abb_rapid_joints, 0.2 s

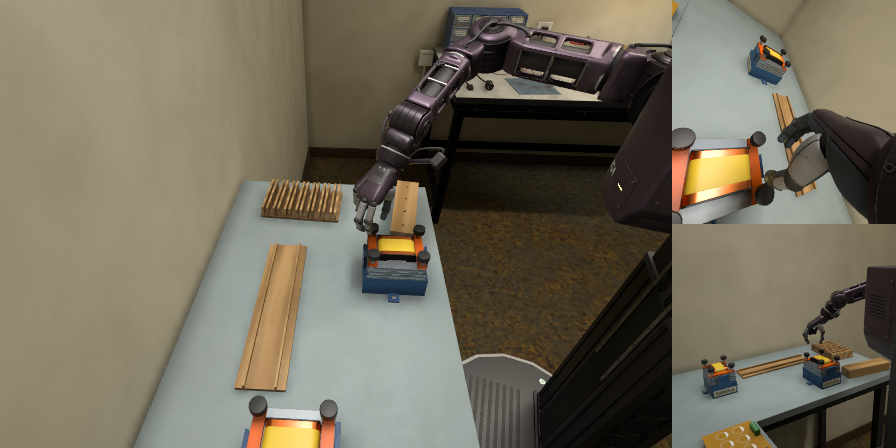R joints 95 19 -111 92 88 -34 9, 503 81 164, 0 0 -100, 40 92 0, 40, tips 13 13 104, 20 65 105, 5 66 105, -8 34 55, -18 33 50. Torso joints 752. Base. Camera 382 652 662, 25 -71 -66, -94 -34 1
MoveAbsJ [94.8,18.8,-111.0,92.1,88.4,-34.0,8.9], vmax, fine, tool0;
g_MoveTo 39.8;
Set_thumb [12.6,13.3,104.2];
Set_index [19.5,65.4,105.4];
Set_middle [5.4,66.0,105.3];
Set_ring [-8.3,33.7,55.3];
Set_little [-17.7,32.9,50.3];
Set_torso [752.3];
Set_base [0.0,0.0,0.0];

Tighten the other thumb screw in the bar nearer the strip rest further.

MoveAbsJ [88.8,20.0,-102.5,83.9,107.1,-43.3,-28.3], vmax, fine, tool0;
g_MoveTo 40.0;
Set_thumb [12.7,13.1,104.2];
Set_index [19.5,65.6,105.4];
Set_middle [5.0,65.5,105.7];
Set_ring [-8.3,33.7,54.6];
Set_little [-17.5,32.9,50.5];
Set_base [0.0,0.2,0.0];
